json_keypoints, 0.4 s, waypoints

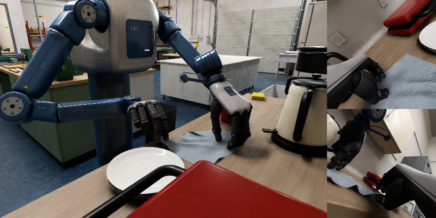R 588 -309 37, 74 -37 -56, 50 -25 83, 13, tips 22 51 176, 35 84 179, 9 86 177, -14 58 89, -30 56 79. L 739 -142 22, 1 0 -100, -96 28 -1, 36, tips 21 -39 177, 34 -98 178, 9 -95 178, -14 -57 94, -30 -55 84. Camera 989 -747 344, -62 71 -32, 75 66 0
{"right": {"points": [498.8, -264.7, 104.3, 579.4, -304.7, 23.2, 596.1, -312.9, 50.6], "thumb": [22.1, 50.8, 175.7], "index": [34.9, 84.4, 178.6], "middle": [8.6, 86.0, 177.4], "ring": [-14.3, 57.6, 88.6], "little": [-30.0, 56.0, 78.9]}, "left": {"points": [737.6, -142.0, 141.7, 712.3, -134.6, 21.3, 766.1, -150.0, 22.1], "thumb": [21.3, -39.2, 176.6], "index": [33.6, -98.1, 178.4], "middle": [8.5, -94.7, 178.3], "ring": [-14.0, -56.8, 93.7], "little": [-30.0, -55.2, 84.3]}}

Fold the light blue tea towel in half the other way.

{"right": {"points": [494.6, -265.6, 110.3, 570.8, -303.4, 21.9, 596.4, -315.9, 63.9], "thumb": [21.3, 40.2, 176.5], "index": [33.9, 92.2, 178.4], "middle": [8.6, 93.0, 178.4], "ring": [-14.3, 57.6, 91.6], "little": [-30.4, 56.4, 82.0]}, "left": {"points": [737.9, -140.6, 136.6, 710.8, -132.2, 16.3, 767.7, -148.4, 16.9], "thumb": [20.0, -36.2, 177.4], "index": [34.6, -98.1, 179.4], "middle": [8.4, -96.3, 179.0], "ring": [-14.2, -56.6, 94.1], "little": [-29.8, -55.6, 83.8]}}
